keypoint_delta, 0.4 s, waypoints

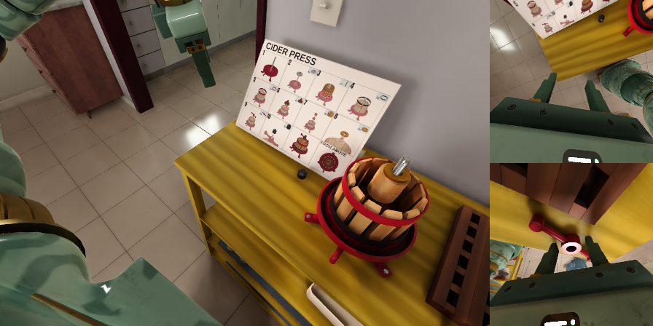R 405 511 -23, -3 93 -37, 100 1 -5, 52. L -71 201 407, 15 97 21, 22 17 -96, 56. Base. Camera 1331, 0 75 66, 100 0 0

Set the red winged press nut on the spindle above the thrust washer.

R500500500552501497448500501 L500499500500501499501501500 B500500501
